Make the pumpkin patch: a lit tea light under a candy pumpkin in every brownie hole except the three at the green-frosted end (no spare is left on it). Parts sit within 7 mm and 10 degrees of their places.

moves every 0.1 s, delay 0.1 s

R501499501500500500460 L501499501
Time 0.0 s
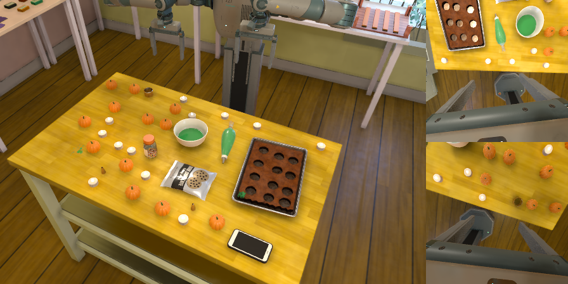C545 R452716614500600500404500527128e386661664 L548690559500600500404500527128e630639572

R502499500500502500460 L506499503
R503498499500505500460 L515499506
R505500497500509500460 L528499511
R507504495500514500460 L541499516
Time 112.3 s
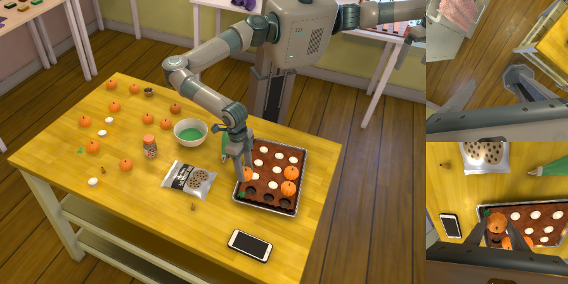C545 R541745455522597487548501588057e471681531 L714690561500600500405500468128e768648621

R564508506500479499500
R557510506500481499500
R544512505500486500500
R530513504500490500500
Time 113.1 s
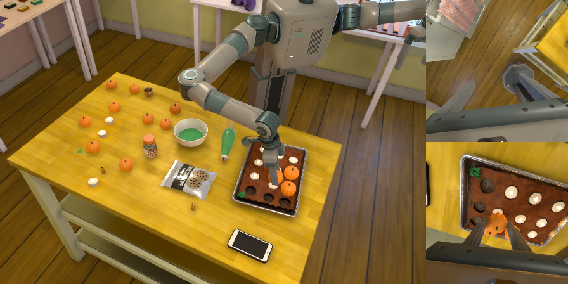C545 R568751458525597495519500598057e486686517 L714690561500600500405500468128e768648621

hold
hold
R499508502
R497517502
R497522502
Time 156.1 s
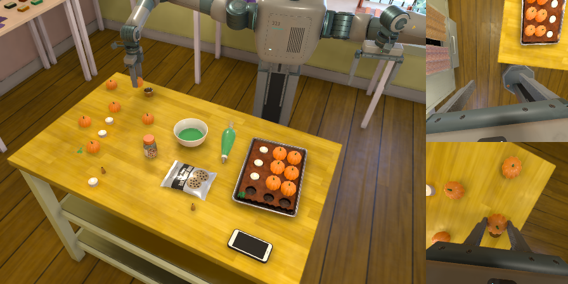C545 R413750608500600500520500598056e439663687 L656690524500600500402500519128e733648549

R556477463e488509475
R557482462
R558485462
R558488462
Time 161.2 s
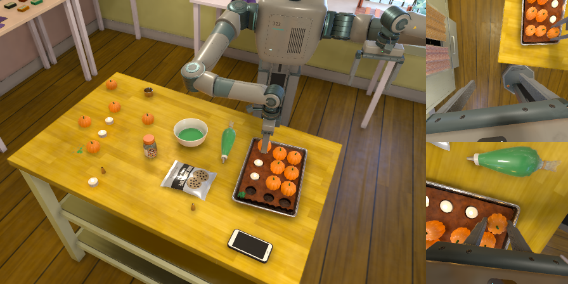C545 R563759506500600500519500598056e487696545 L656690524500600500402500519128e733648549

R499504502
R499502502500500500510
R500501502500500500509
hold
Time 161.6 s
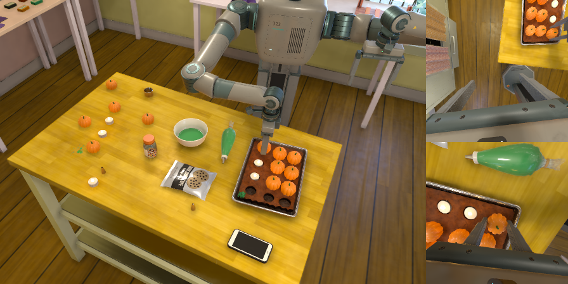C545 R562761506500600500519500598066e487697546 L657690524500600500402500519128e733648549

hold
R499498501
R499491501
R497481502
R491471504
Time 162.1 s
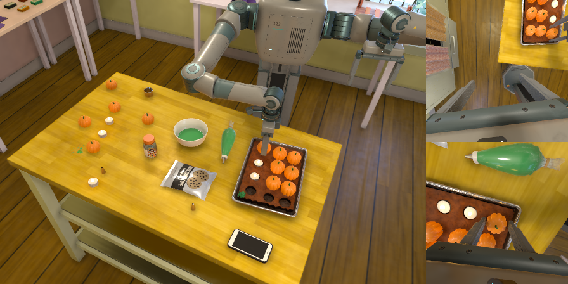C545 R563760506500600500519500598065e487696545 L657690524500600500402500519128e733648549

R481465508500500500506
R465467513
R451473519
R441480523
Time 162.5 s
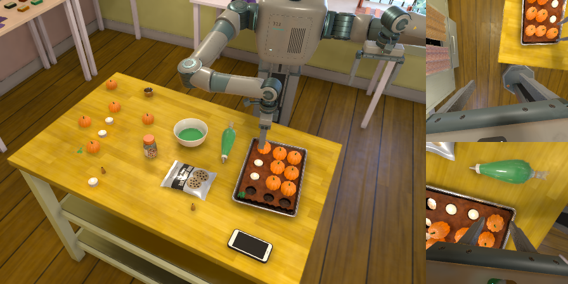C545 R558751508500600500519500598071e482691547 L657690524500600500402500519128e733648549

R437485525
R436489526
R436491526
R436493525
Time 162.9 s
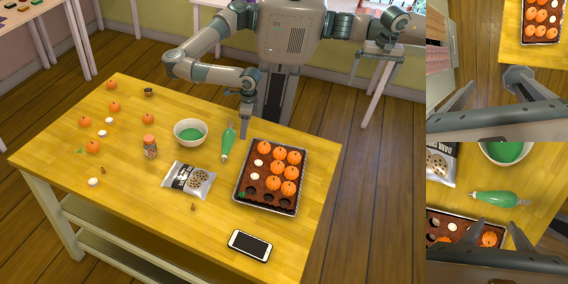C545 R537745515500600500519500598071e465688559 L656690524500600500402500519128e733648549

R435494525
R435496525
R435496525500500500500
R435497525e464491556
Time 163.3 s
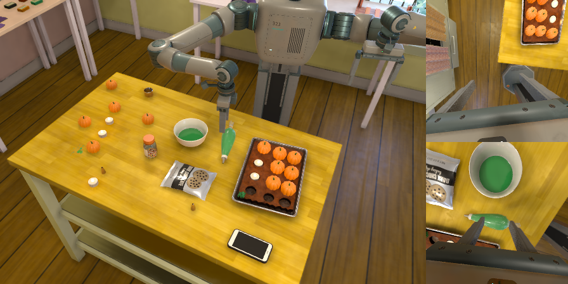C545 R516743523500600500519500598071e449686575 L656690524500600500402500519128e733648549

R435498526
R436499526
R436499526
R436500525
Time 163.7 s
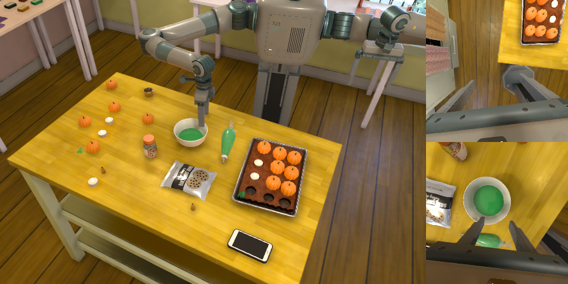C545 R494742531500600500519500598071e438684595 L656690524500600500402500519128e733648549

R436501525
R436502525
R436503525
R436504525
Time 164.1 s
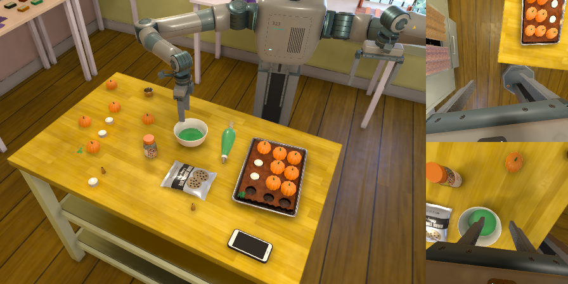C545 R473743539501600500519500598071e431681613 L656690524500600500402500519128e733648549

R436506525
R436507525
R438510524
R443513523
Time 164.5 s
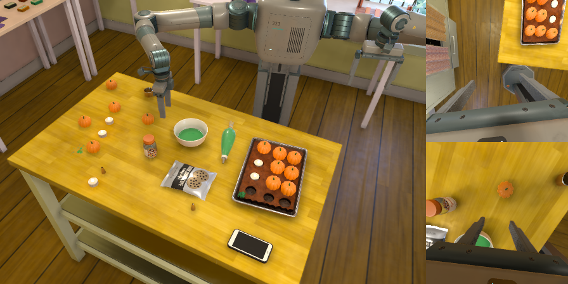C545 R451745547501600500519500598071e428679629 L656690524500600500402500519128e733648549

R450515520
R462516515
R475516510
R487512506
